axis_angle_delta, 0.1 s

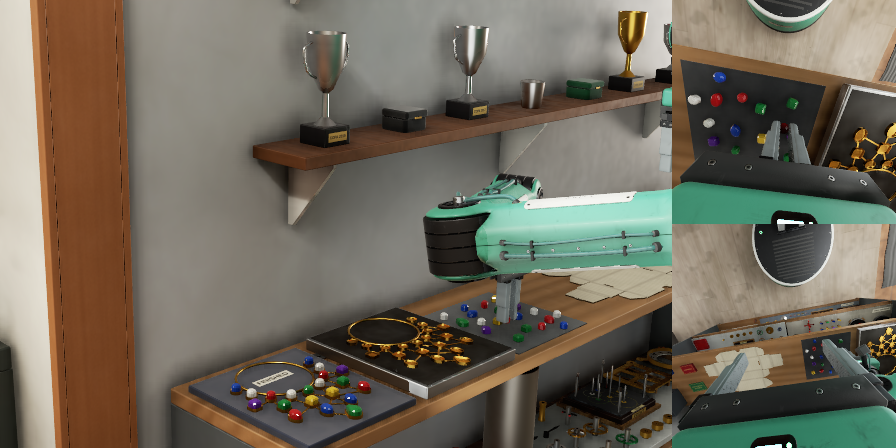R 402 -136 313, 0 0 -100, 0 100 0, 110. L 589 74 39, 0 0 -100, 0 100 0, 13. Camera -387 1483 671, 68 -68 -27, -71 -71 2

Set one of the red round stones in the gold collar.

right position: 0.0 0.0 0.0; rotation: -0.44 -0.90 -0.02 0.1
left position: 1.3 2.8 1.8; rotation: -0.72 0.01 0.69 0.1; gripper: 0.0
